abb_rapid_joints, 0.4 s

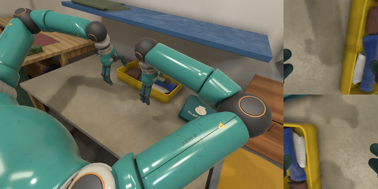R joints 138 66 -77 115 89 -91 -99, 530 -111 961, 43 -2 -90, -90 2 -43, 110, tips 0 -64 146, 12 63 147, -12 63 147. L joints 144 67 -86 114 -87 83 77, 535 105 962, 43 -2 -90, 90 -2 43, 110, tips 0 64 146, 12 -63 146, -12 -63 147. Torso joints 314. Base. Camera 55 -318 1342, 68 38 -62, 55 -83 10
T_ROB_R: MoveAbsJ [137.7,66.0,-76.6,114.8,89.4,-90.6,-98.9], vmax, fine, tool0;
T_ROB_R: g_MoveTo 109.7;
T_ROB_R: Set_thumb [0.0,-63.9,145.6];
T_ROB_R: Set_index [11.5,62.9,146.8];
T_ROB_R: Set_middle [-11.5,62.9,146.9];
T_ROB_L: MoveAbsJ [144.4,67.1,-85.7,113.9,-87.5,82.7,76.9], vmax, fine, tool0;
T_ROB_L: g_MoveTo 109.5;
T_ROB_L: Set_thumb [0.0,63.9,145.8];
T_ROB_L: Set_index [11.5,-62.8,146.5];
T_ROB_L: Set_middle [-11.5,-62.6,147.0];
Set_torso [314.0];
Set_base [0.0,0.0,0.0];

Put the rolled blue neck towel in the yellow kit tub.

T_ROB_R: MoveAbsJ [139.8,71.4,-72.6,121.6,103.6,-94.6,-97.0], vmax, fine, tool0;
T_ROB_R: g_MoveTo 109.8;
T_ROB_R: Set_thumb [0.0,-63.4,145.5];
T_ROB_R: Set_index [11.5,63.3,146.7];
T_ROB_R: Set_middle [-11.5,63.3,146.7];
T_ROB_L: MoveAbsJ [147.9,72.8,-82.8,121.3,-73.8,88.4,80.2], vmax, fine, tool0;
T_ROB_L: g_MoveTo 109.9;
T_ROB_L: Set_thumb [0.0,64.0,145.8];
T_ROB_L: Set_index [11.5,-63.1,147.0];
T_ROB_L: Set_middle [-11.5,-63.0,146.9];
Set_base [0.0,-0.1,0.0];
